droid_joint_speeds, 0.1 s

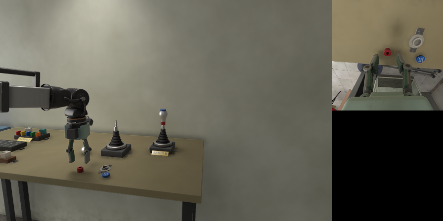R joints 13 83 91 91 0 -83 -30, 671 -141 53, 0 0 -100, 29 -96 0, 46. Torso joints 656. Camera 108 -690 368, 92 34 -18, 35 -94 1

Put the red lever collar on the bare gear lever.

[0.00, -0.12, 0.008, 0.008, 0.00, 0.11, 0.00, 0.52, 0.000]
